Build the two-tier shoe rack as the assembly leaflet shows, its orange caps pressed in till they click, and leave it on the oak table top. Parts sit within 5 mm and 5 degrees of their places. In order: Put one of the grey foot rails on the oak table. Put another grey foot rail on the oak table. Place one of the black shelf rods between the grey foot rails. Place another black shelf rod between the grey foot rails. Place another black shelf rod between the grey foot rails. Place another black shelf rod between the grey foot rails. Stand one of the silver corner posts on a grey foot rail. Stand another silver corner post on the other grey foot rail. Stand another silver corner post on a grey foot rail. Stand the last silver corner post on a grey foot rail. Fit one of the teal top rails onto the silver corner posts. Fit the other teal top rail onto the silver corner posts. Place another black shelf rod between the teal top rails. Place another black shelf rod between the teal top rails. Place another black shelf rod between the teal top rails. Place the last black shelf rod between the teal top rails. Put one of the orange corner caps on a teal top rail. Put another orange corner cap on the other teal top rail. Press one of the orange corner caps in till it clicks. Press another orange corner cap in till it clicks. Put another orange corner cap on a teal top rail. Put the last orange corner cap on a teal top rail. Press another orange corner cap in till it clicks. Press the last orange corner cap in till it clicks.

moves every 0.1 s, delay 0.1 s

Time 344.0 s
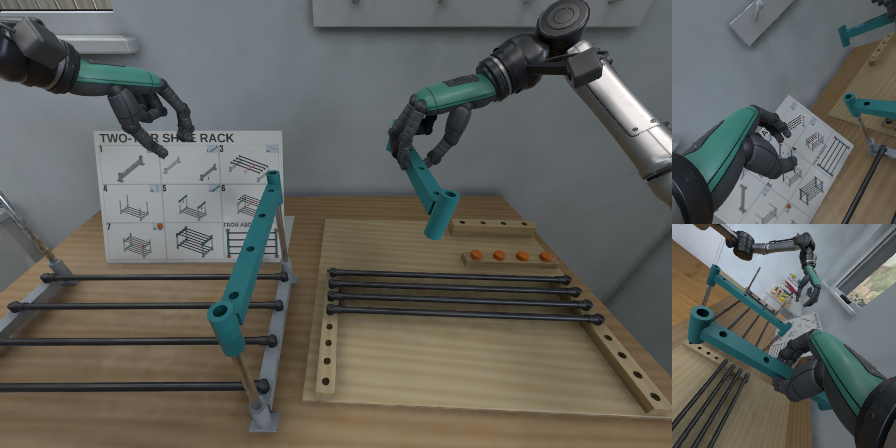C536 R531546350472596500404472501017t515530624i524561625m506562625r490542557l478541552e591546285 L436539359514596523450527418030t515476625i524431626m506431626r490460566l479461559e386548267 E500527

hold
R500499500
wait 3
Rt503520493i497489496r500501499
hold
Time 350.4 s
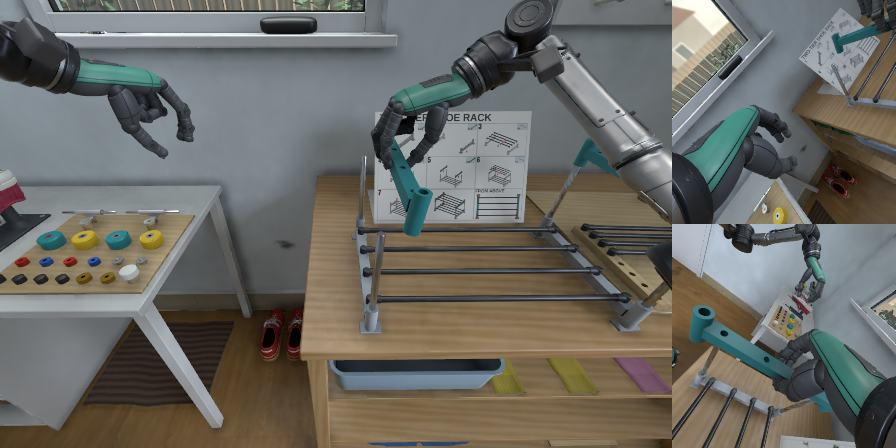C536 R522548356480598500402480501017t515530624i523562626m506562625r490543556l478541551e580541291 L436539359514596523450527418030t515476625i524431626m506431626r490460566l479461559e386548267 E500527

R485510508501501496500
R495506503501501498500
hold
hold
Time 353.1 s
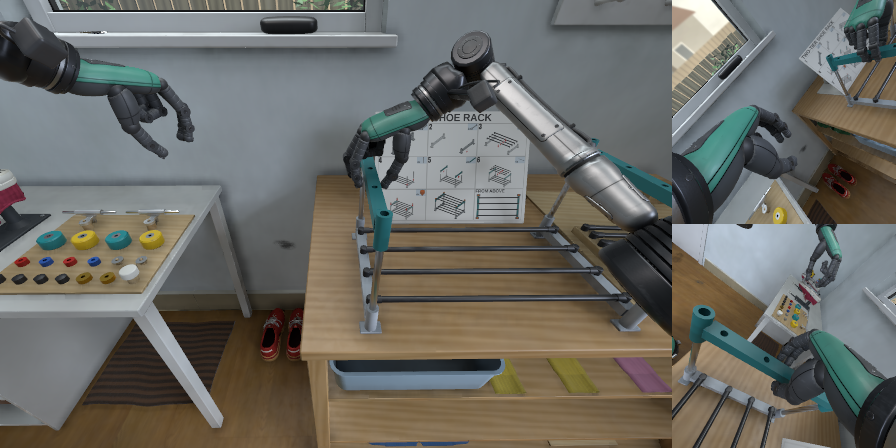C536 R517558359485599500401485502032t514523624i524570626m506569625r490542559l478540554e577544292 L436539359514596523450527418030t515476625i524431626m506431626r490460566l479461559e386548267 E500527

R501499500r500499505l501499503
Rr500500502
Rl500500501
R500500500r500500501l500500501
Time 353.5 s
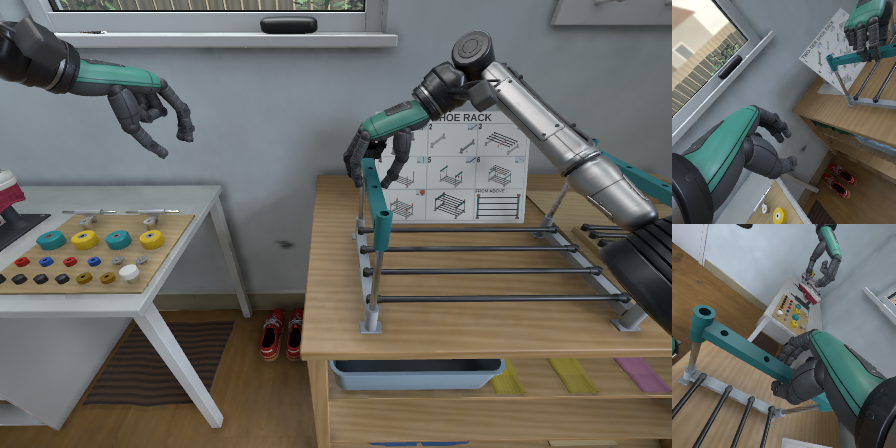C536 R517558360485599500401485502032t515523624i524570626m506570625r490540565l479538558e577544292 L436539359514596523450527418030t515476625i524431626m506431626r490460566l479461559e386548267 E500527

hold
R500493500l500501501 L505500498501498500500t500497499i500501499m500501499
R500481499 L515500496502493499500t500492498i499503499m500504499r500500499l500500499
R502476498501504501500 L525499493504488499500t500497500i500502500m500502500r499500500l500501500
R504482497502510501500e517497494 L533499491505485499500t500497500i500500501m500501500
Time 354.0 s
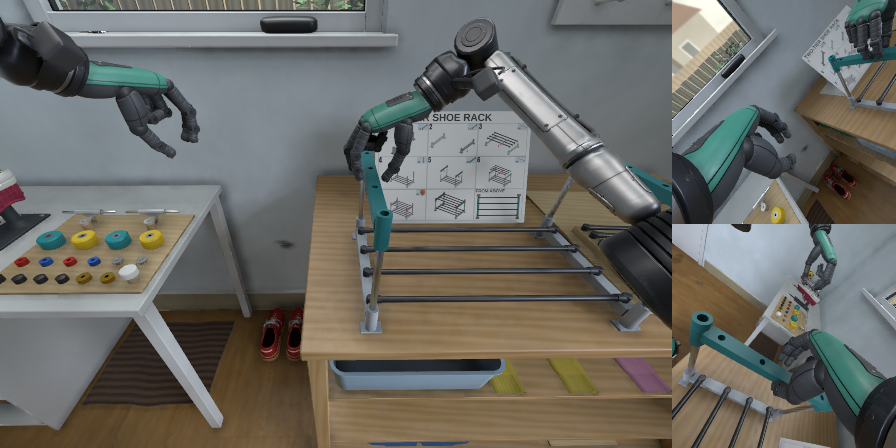C536 R517552359485599501401485504032t515523624i524570626m506570625r490540566l478539559e578542292 L442539358512595527458530414022t515470624i523433625m506434625r490460565l479461559e386549267 E500527

R507490496502515502500t501502500i500498500m500499500 L538500490505484499500t500492498i500503500m500504499r500499498l500500499
R508494495502518503500t501506499i500496499m500498499r500500499 L540500490505483499500t500501500i500501500m500501500r500500501l500500501
R508495495503519503500t500502500i500497500m500499500r500500499 L539500490505483498500i500501500r500500501l500500501
R508495495503519503500t500502500i500498500 L538500490506483498500m500498501
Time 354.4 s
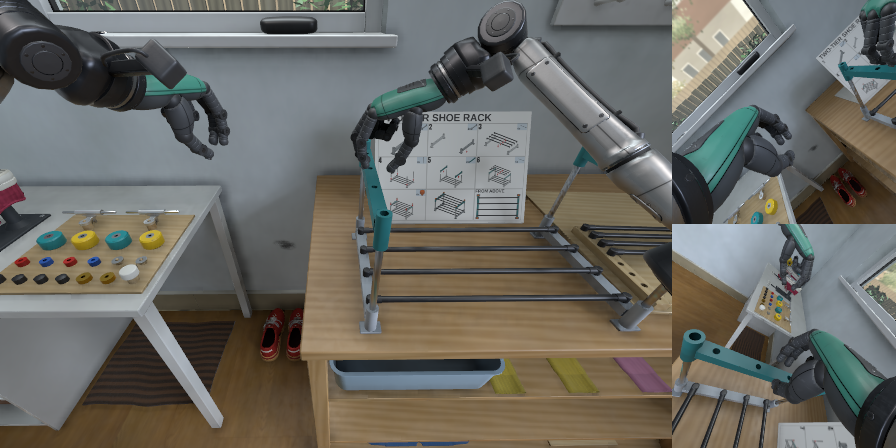C536 R519549358483598507405482524026t515527624i524568625m506569624r490540566l478539559e585544288 L455539354507593535477536409018t515468623i523434625m506436625r490460566l479461559e389549270 E500527

R507495495503518503500t501508498i499496499m500496499r500500498l501500498 L533499491505484499500
R507496495502518503500t500501500i500499500m500497500r500500501l501500500 L526499493504487499500
R507496495503518503500t500504499i500497499r500501500 L517500496503492499500t500501500
R506496495503519503500t499497501i500501500m500500501r500500501 L508500498
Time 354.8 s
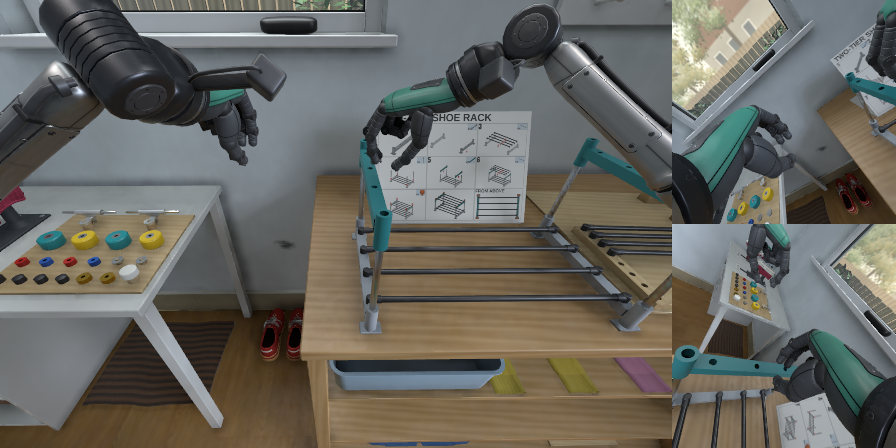C536 R523547356482597517417476550020t516530623i524565625m506566625r490540565l479539559e597547281 L468540351501590543498543410023t515472624i524434625m506434625r490460566l478461560e399550280 E500527

R506495495503519503500t500502500i500499500m500499500
R506495495502518503500t501509498i499496499m500495498r500500498l500500498
R507496495502518503500t500498501i500501501m500500501r500500501l500500501e514496489
R507496495502519502500m500502501r500500501l500500501
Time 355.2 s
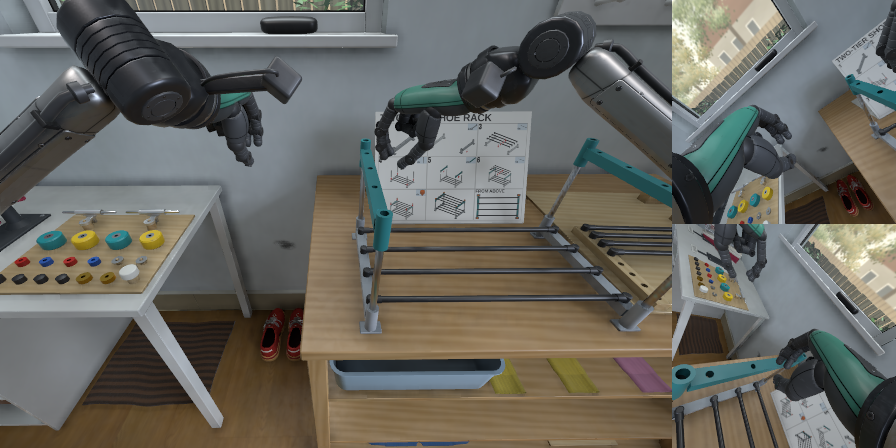C536 R525546355484596524431471567013t516535623i523562624m506563624r490540565l479539558e602547277 L469539351501590543498543410023t515472624i524434625m506434625r490460566l478461560e399550280 E500527

R507496495503519502500
R506495495503518503500
R506495495503518503500
R506496495502519503500t500499500
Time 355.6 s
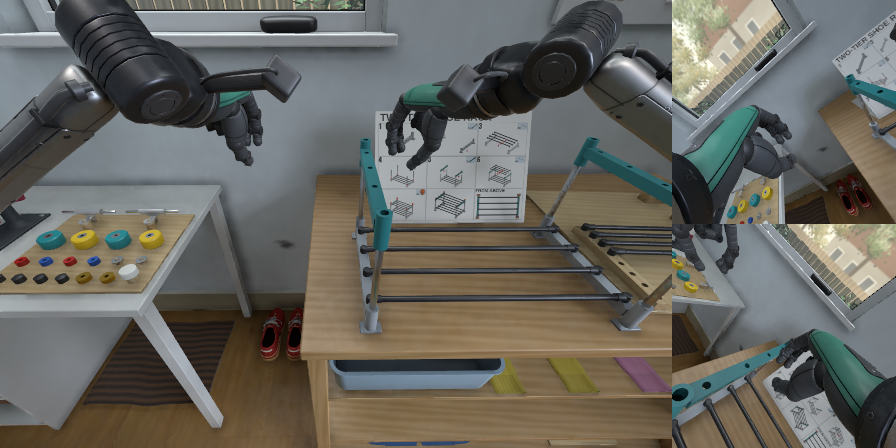C536 R529543353488594533456465583022t515529625i523566626m506566625r490540566l479539560e607546273 L469539351501590543498543410023t515472624i524434625m506434625r490460566l478461560e399550280 E500527

R506496496502519502500
R506496496503519502500
R506495495503518503500
R506495495503518503500
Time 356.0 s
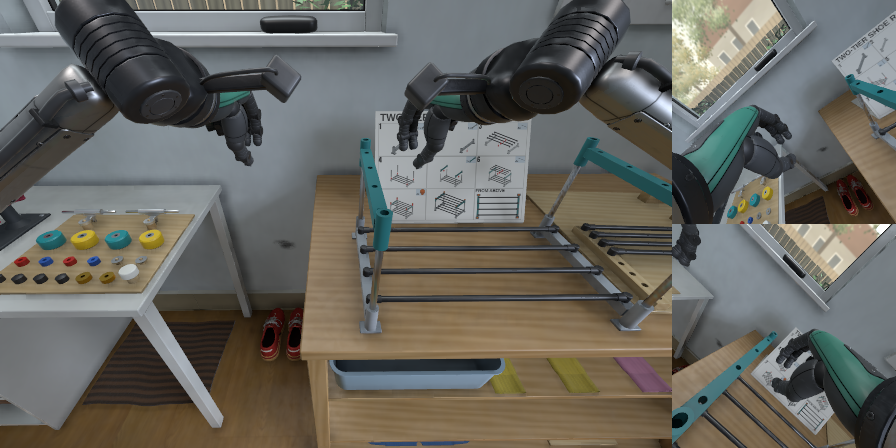C536 R532542351495592539481461590023t515528624i523566626m506566625r490540566l479539560e606545274 L469539351501590543498543410023t515472624i524434625m506434625r490460566l478461560e399550280 E500527

R505496496502516502500
R504497497501513501500
R502498498501509501500
R501499499
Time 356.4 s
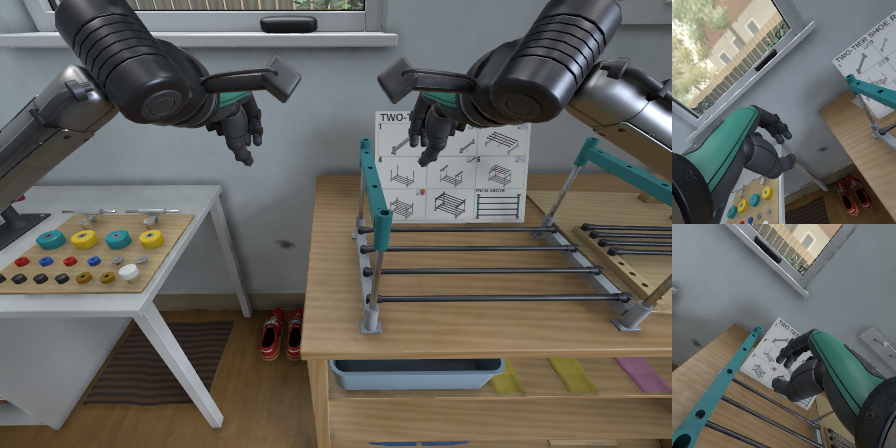C536 R533540350500591542500458591023t515528624i523566626m506566625r490540566l479539560e604545276 L469539351501590543498543410023t515472624i524434625m506434625r490460566l478461560e399550280 E500527

hold
hold
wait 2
B500499500
B500495500
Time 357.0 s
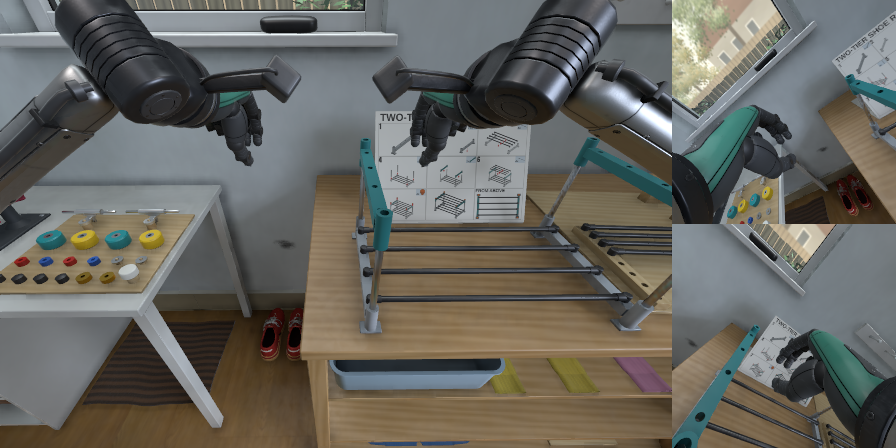C536 R534540350500591542500458591023t515528624i523566626m506566625r490540566l479539560e604545276 L469539351501590543498543410023t515472624i524434625m506434625r490460566l478461560e399550280 E500527

B501490500
B501485500
B502481500
B502476500
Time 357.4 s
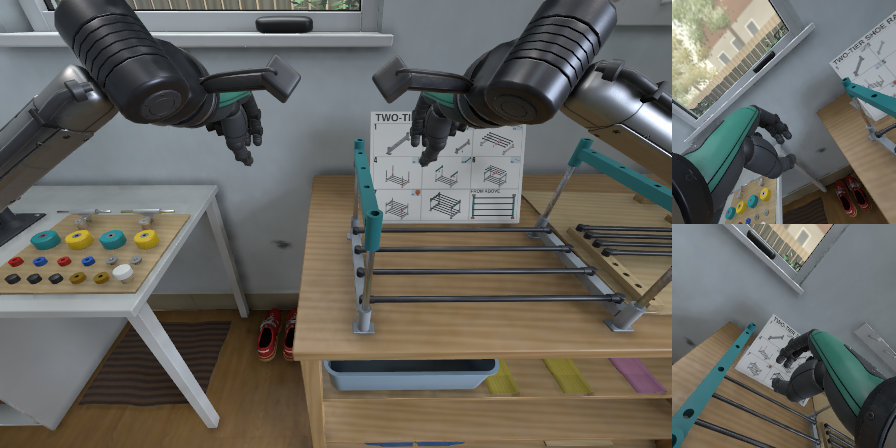C536 R534540350500591542500458591023t515528624i523566626m506566625r490540566l479539560e604545276 L469539351501590543498543410023t515472624i524434625m506434625r490460566l478461560e399550280 E500527

B502470500
B502465500
B503461500
B503458500
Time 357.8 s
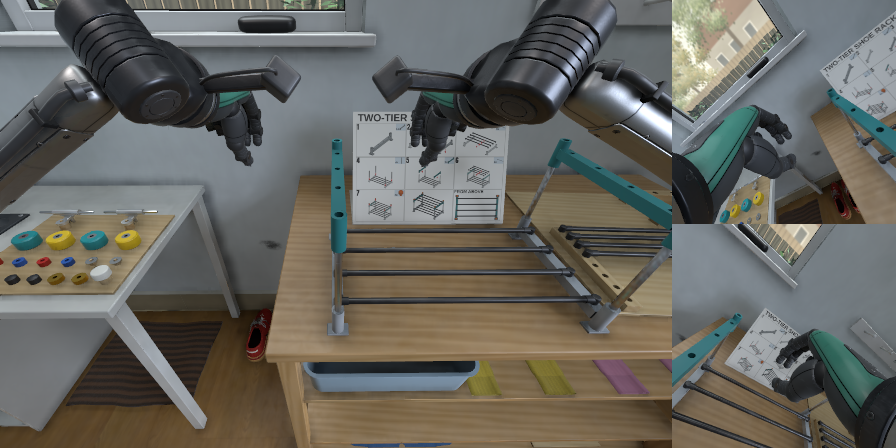C536 R534540350500591542500458591023t515528624i523566626m506566625r490540566l479539560e602545276 L469539351501590543498543410023t515472624i524434625m506434625r490460566l478461560e398550280 E500527

B503454500
B504449500
B504445500
B504442501
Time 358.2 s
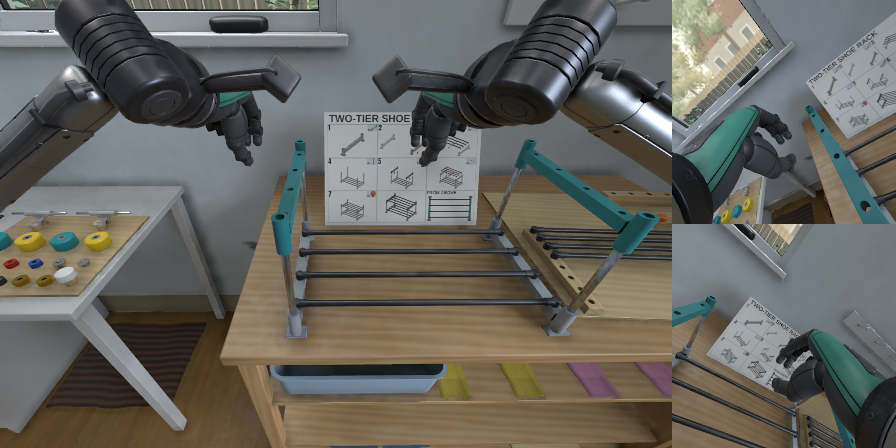C536 R534540350501591542500458591023t515528624i523566626m506566625r490540566l479539560e604545276 L469539351501590543498543410023t515472624i524434625m506434625r490460566l478461560e400550280 E500527

B505440500
B505437500
B505434500
B505432501
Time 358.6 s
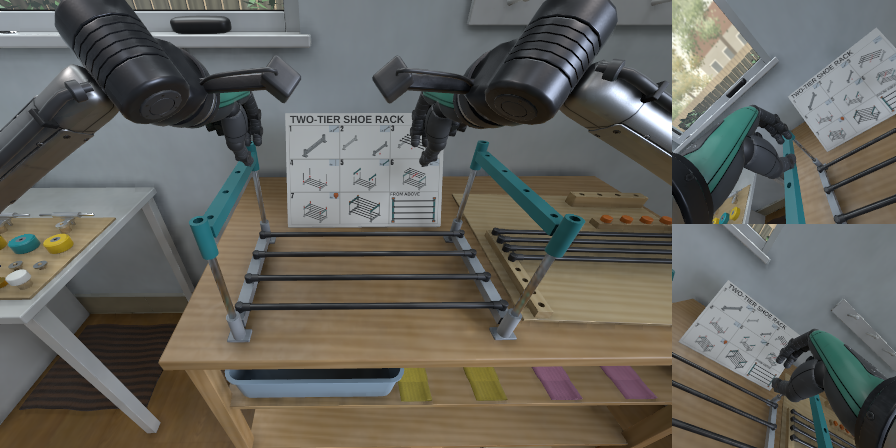C536 R534540350500591542500458591023t515528624i523566626m506566625r490540566l479539560e601545276 L469539351501590543498543410023t515472624i524434625m506434625r490460566l478461560e396550280 E500527

B505430500
B505429500
B505428500
B505427500
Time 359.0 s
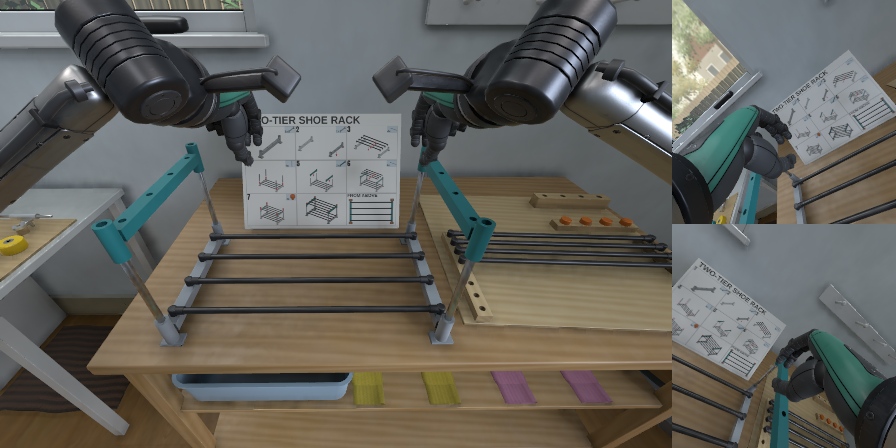C536 R534540350500591542500458591023t515528624i523566626m506566625r490540566l479539560e600545276 L469539351501590543498543410023t515472624i524434625m506434625r490460566l478461560e395550280 E500527

B505427500
B506427500
B506427500
B505428501
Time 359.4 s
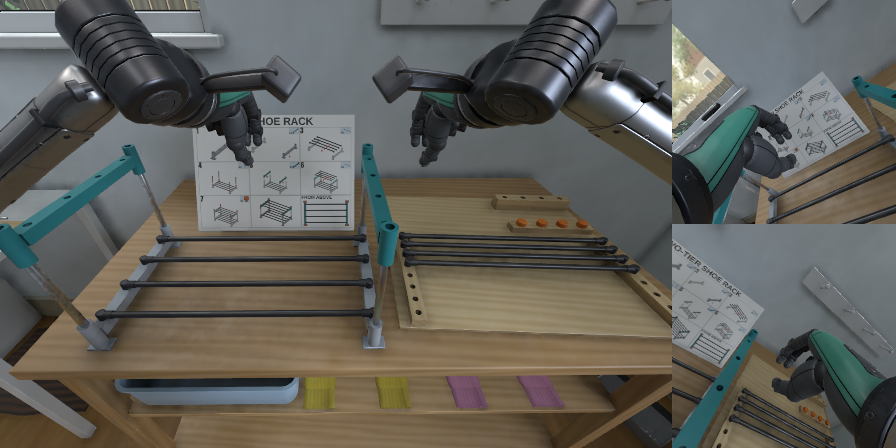C536 R534540350500591542500458591023t515528624i523566626m506566625r490540566l479539560e600545276 L469539351501590543498543410023t515472624i524434625m506434625r490460566l478461560e395550280 E500527

B505429501
B505431500
B505432500
B505435500
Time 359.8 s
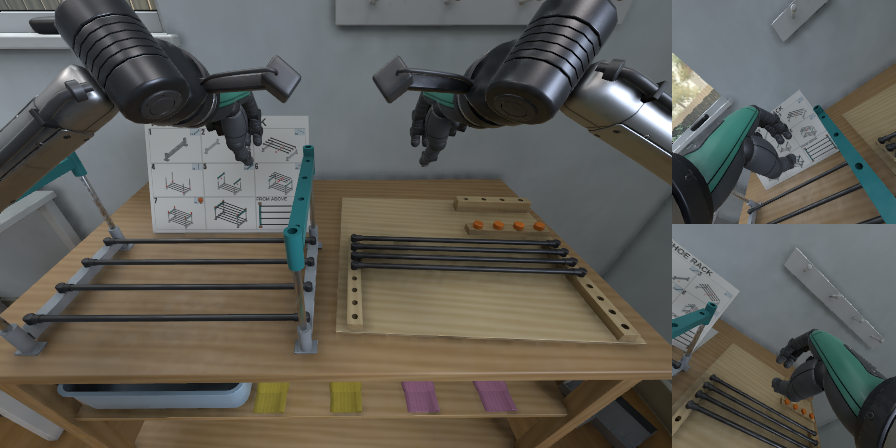C536 R534540350500591542500458591023t515528624i523566626m506566625r490540566l479539560e604545276 L469539351501590543498543410023t515472624i524434625m506434625r490460566l478461560e399550280 E500527

B505437500
B504440500
B504443500
B504446500
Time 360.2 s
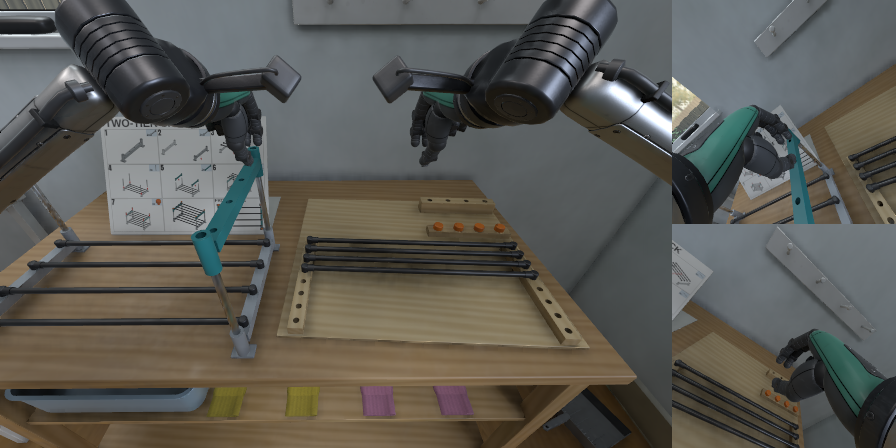C536 R534541350500591542500458591023t515528624i523566626m506566625r490540566l479539560e604545276 L469539351501590543498543410023t515472624i524434625m506434625r490460566l478461560e399550280 E500527

B504450500
B503454500
B503458500
B503462500
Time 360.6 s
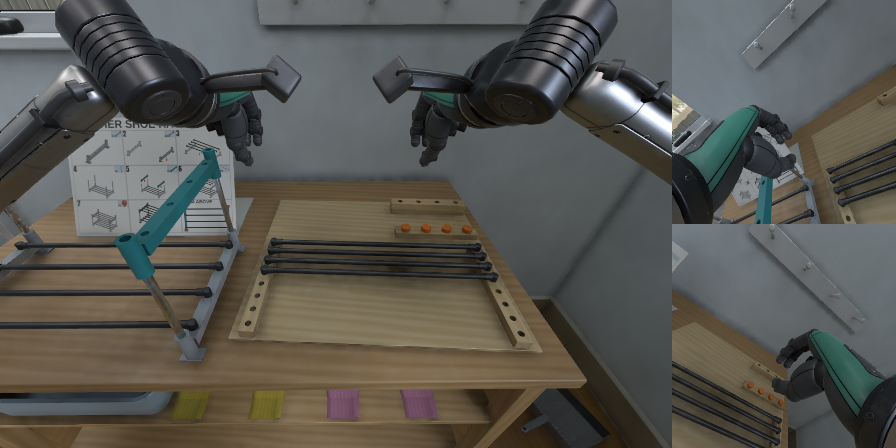C536 R534541350500591542501458591023t515528624i523566626m506566625r490540566l479539560e601545276 L469539351501590543498543410023t515472624i524434625m506434625r490460566l478461560e397550280 E500527

B503467501
B502472500
B502477500
B501481500
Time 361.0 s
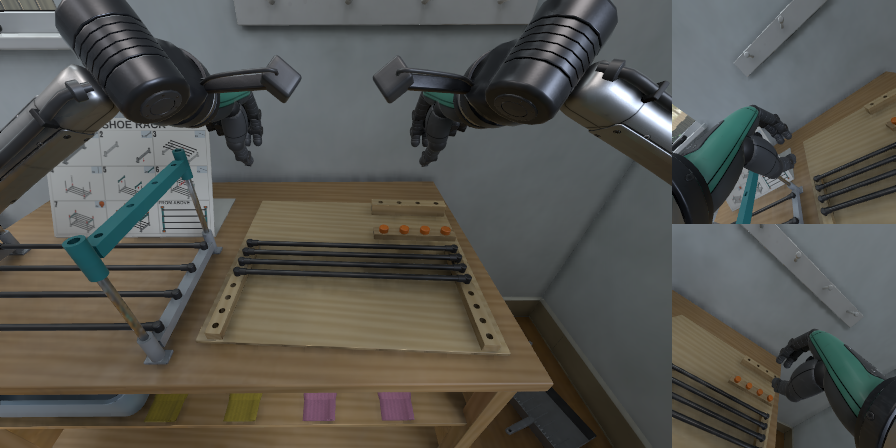C536 R534541350500591542501458591023t515528624i523566626m506566625r490540566l479539560e602545276 L469539351501590543498543410023t515472624i524434625m506434625r490460566l478461560e398550280 E500527

B501486500
B500491500
hold
hold
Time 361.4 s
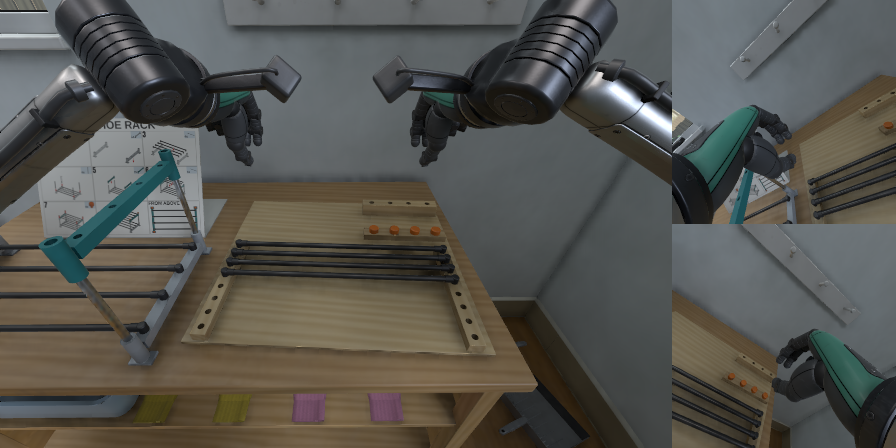C536 R534541350500591542501458591023t515528624i523566626m506566625r490540566l479539560e603545276 L469539351501590543498543410023t515472624i524434625m506434625r490460566l478461560e399550280 E500527

hold
R500513499 L500513500
R502528499500501500500 L502528501500501500500
R502542498 L502542501
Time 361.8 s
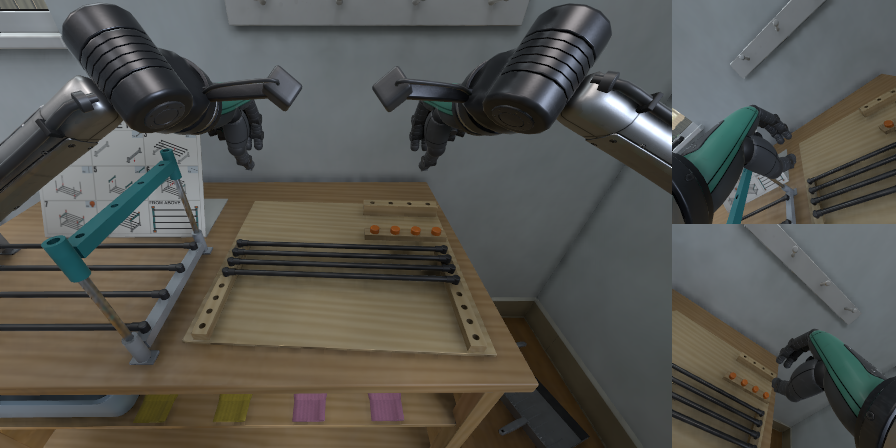C536 R534544350500591542501458591023t515528624i523566626m506566625r490540566l479539560e605545276 L469543351501590543498543410023t515472624i524434625m506434625r490460566l478461560e399551280 E500527

R501547498500502500500 L501548501500501500500
R501551498e507517488 L501552501500501500500
R501552498500502499500e506516488 L501552501500502500500
R502552498e504517489 L501552501
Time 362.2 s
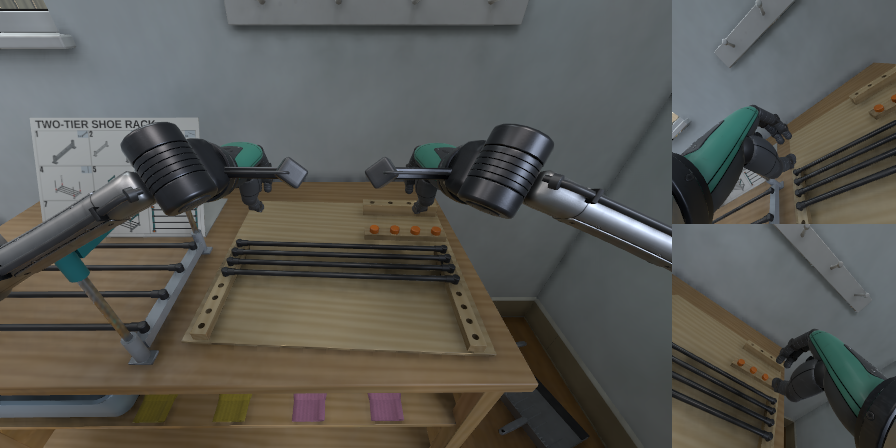C536 R534567349502591542503458591023t515528624i523566626m506566625r490540566l479539560e608555270 L469566352502590543496543410023t515472624i524434625m506434625r490460566l478461560e395562272 E500527

R501551498500502500500e503518490 L501552501500501500500
R502552498 L501553501
R501549499 L501549501500501500500e498513488
R501541499 L501540500e499510491
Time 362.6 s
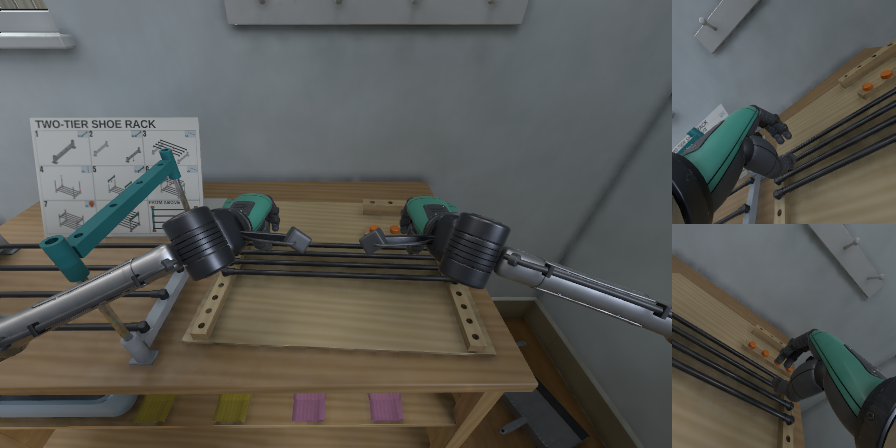C536 R535586348503591542505458591023t515528624i523566626m506566625r490540566l479539560e608560267 L470585352502591542495543410023t515472624i524434625m506434625r490460566l478461560e394567268 E500527

R500529499 L500529499e500508493
R500516499 L500516499e500505496
hold
L500500500
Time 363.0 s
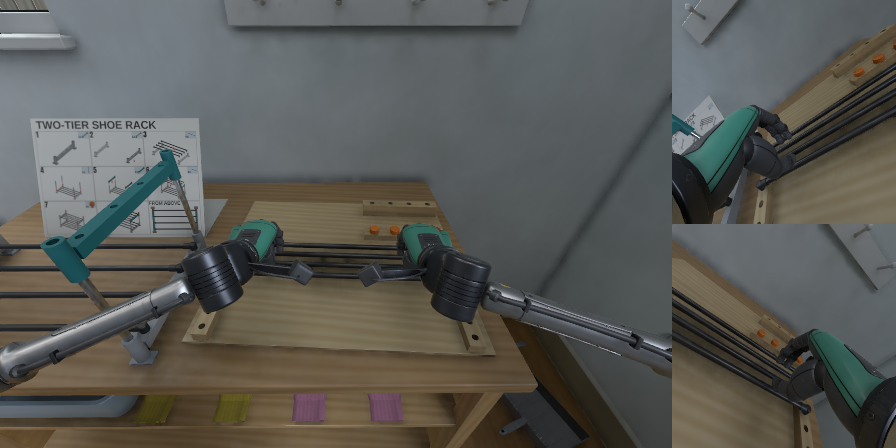C536 R535597348503591542504458591023t515528624i523566626m506566625r490540566l479539560e608565264 L470596352502590543494543410023t515472624i524434625m506434625r490460566l478461560e394571265 E500527

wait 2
R499509500 L500508500
R499518500 L500517501
R500522500 L500521500
R500519501t500503500i500496500m500497500 L501517500t500498500i500503500m500503500
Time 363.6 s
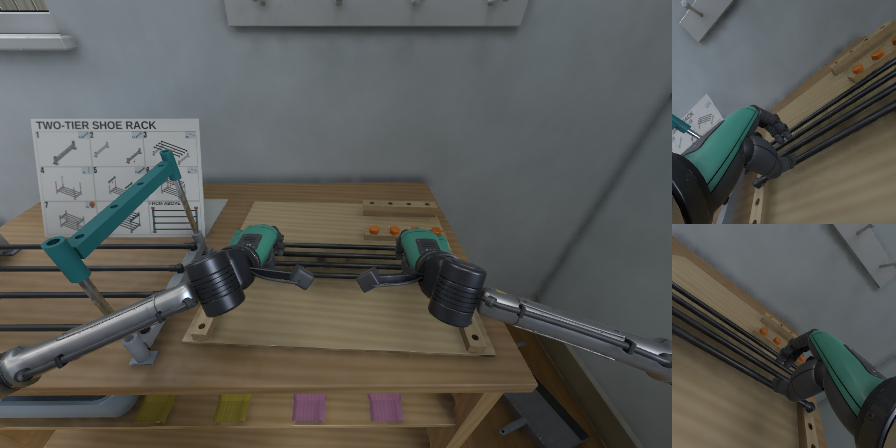C536 R535600348503591542505458591023t515528624i523566626m506566625r490540566l479539560e608566264 L470600352502591542495542410023t515472624i524434625m506434625r490460566l478461560e394572264 E500527

R500516500t500505500i500494500m500495500 L500516500t500496500i500505500m500505500
R500513499t500505500i500494500m500495500 L500514500t500496500i500505500m500505500
R500508499499500500500t500505500i500494500m500495500 L500508499t500496500i500505500m500505500
Rt500505500i500494500m500495500 L500503499t500496500i500505500m500505500
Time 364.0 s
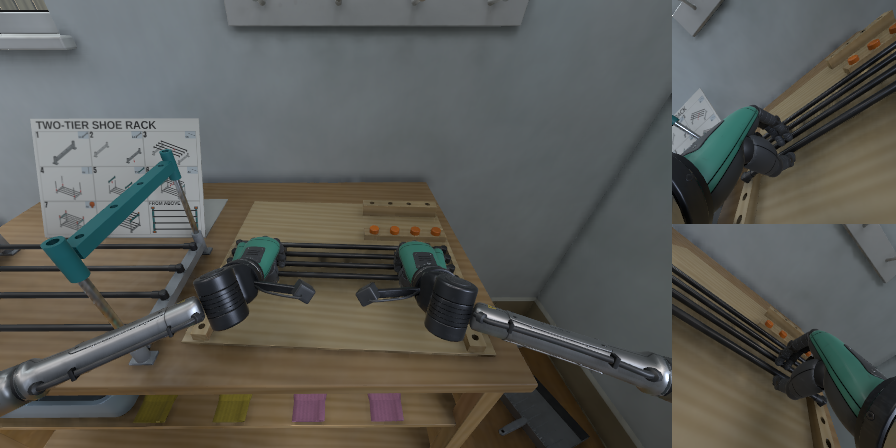C536 R535607348503591542505458591014t515532625i524560626m506562625r490540566l479539560e607569263 L470606353502590543495543410015t515469624i524438625m506438625r490460566l478461560e395575263 E500527

Rt500505500i500498500m500495500 Li500505500m500505500
Rt500500499m500497500 Lt500501500i500506500m500506500
Rt500508497i499494498m500497498r500500499l500500499 Lt500496499i500502499m500502499l500500499
Rt501514495i498490497m500495497r500500497l500500497 Lt501489497i499504498m500504497r500500497l501500498
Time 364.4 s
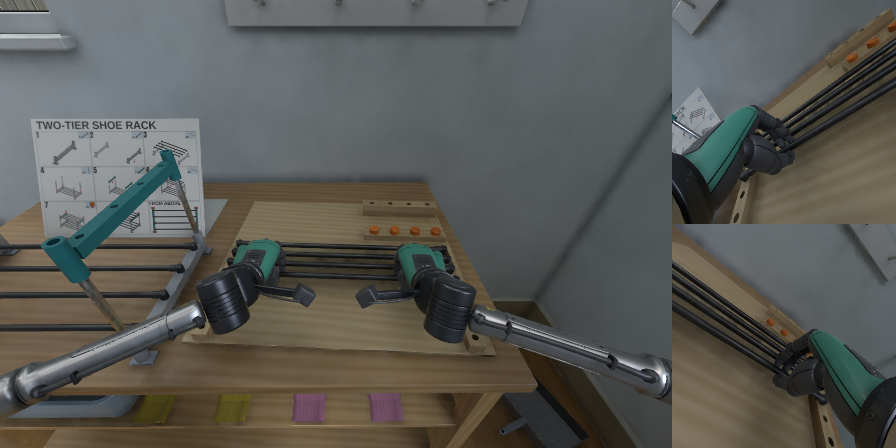C536 R535608348503591541505459591009t515534625i524558626m506558626r490540566l479539560e607569263 L470607353502590543495543410009t515467625i524443626m506443626r490460566l478461560e395575263 E500527

Rt502519494i498489496m499492496 Lt502482494i498506496m499506495l501500497
Rr500500497l501500497 Li498507497m499507496r500500497
R500498500r500500497 L500498500i498509497m499509496r500500497l501499497
R500491500r500500497l501501498 L500490500r500500497
